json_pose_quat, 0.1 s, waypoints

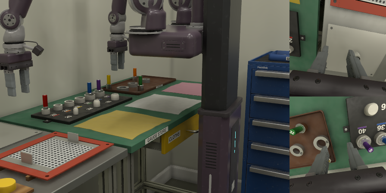R 387 -214 972, 1 1 -100, 11 99 1, 44. L 409 411 990, -1 -1 -100, 11 99 -1, 44. Base. Camera -466 1356 1262, 40 -88 -23, -91 -41 -1
{"right": {"position": [0.387, -0.214, 0.972], "rotation": [0.005, 0.057, 0.998, 0.003], "gripper": 0.044}, "left": {"position": [0.409, 0.411, 0.990], "rotation": [0.004, -0.055, -0.998, 0.005], "gripper": 0.044}, "base": [0.000, 0.000, 0.000]}

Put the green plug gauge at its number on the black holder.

{"right": {"position": [0.360, -0.262, 0.969], "rotation": [0.003, 0.057, 0.998, 0.002]}, "left": {"position": [0.409, 0.411, 0.989], "rotation": [0.003, -0.051, -0.999, 0.005]}}
